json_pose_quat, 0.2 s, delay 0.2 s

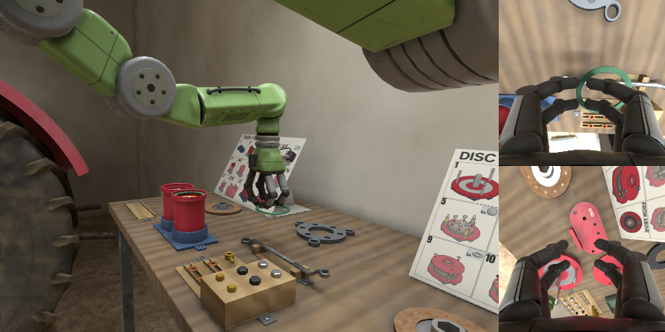R 484 -347 999, 0 1 -100, 91 -41 -1, 39, tips 18 -27 147, 18 27 146, -18 28 146, -18 -28 146. L 436 253 907, 1 2 -100, -1 -100 -2, 8, tips 18 13 130, 18 -11 131, -18 -11 131, -18 12 131. Base. Camera 3 -321 1109, 55 82 -14, 83 -55 2
{"right": {"position": [0.484, -0.347, 0.999], "rotation": [0.003, -0.839, -0.544, 0.000], "gripper": 0.039, "thumb": [0.018, -0.027, 0.147], "index": [0.018, 0.027, 0.146], "middle": [-0.018, 0.028, 0.146], "ring": [-0.018, -0.028, 0.146]}, "left": {"position": [0.436, 0.253, 0.907], "rotation": [0.010, -1.000, 0.003, -0.005], "gripper": 0.008, "thumb": [0.018, 0.013, 0.130], "index": [0.018, -0.011, 0.131], "middle": [-0.018, -0.011, 0.131], "ring": [-0.018, 0.012, 0.131]}, "base": [0.000, 0.000, 0.000]}

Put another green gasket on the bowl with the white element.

{"right": {"position": [0.484, -0.346, 0.999]}, "left": {"position": [0.389, 0.344, 0.933], "rotation": [0.021, -1.000, 0.004, -0.005], "gripper": 0.000, "thumb": [0.018, 0.010, 0.129], "index": [0.018, -0.006, 0.128], "middle": [-0.018, -0.006, 0.128], "ring": [-0.018, 0.006, 0.128]}}
